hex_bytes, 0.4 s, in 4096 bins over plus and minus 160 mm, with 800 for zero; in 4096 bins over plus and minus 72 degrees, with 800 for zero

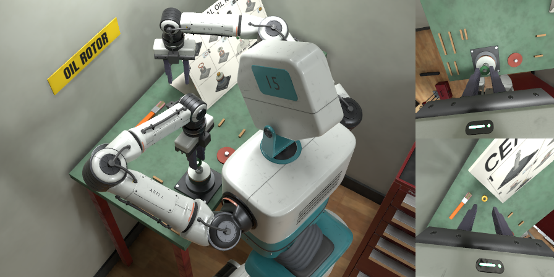R -147 1270 1123, 0 100 0, 100 0 -7, 45. L -82 1282 803, -1 100 -1, 56 1 83, 29. Base. Camera 2276, -3 82 57, 100 4 0

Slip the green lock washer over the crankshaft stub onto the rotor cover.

7FC8037FD800800800A507E3820869800800800FFF800800800
